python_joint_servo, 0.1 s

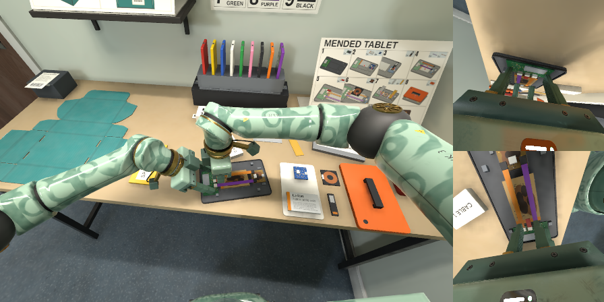R joints 81 13 -93 89 -138 100 133, 455 -9 42, 0 0 -100, -100 -7 0, 22. L joints 55 34 -70 99 -119 61 128, 455 24 22, 5 -67 -74, 100 7 0, 64. Torso joints 306. Base. Head -4 52. Camera 152 -6 536, 62 -5 -78, -7 -100 0
right.servo_j([1.419, 0.224, -1.624, 1.560, -2.402, 1.744, 2.326])
right.gripper.move(0.022)
left.servo_j([0.952, 0.600, -1.221, 1.724, -2.077, 1.063, 2.226])
left.gripper.move(0.064)
torso.move(0.306)
base.move(0.000, 0.000, 0.000)
head.move(-0.074, 0.899)

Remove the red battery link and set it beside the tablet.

right.servo_j([1.409, 0.224, -1.626, 1.549, -2.405, 1.733, 2.322])
left.servo_j([0.946, 0.591, -1.235, 1.706, -2.097, 1.058, 2.228])
head.move(-0.073, 0.900)
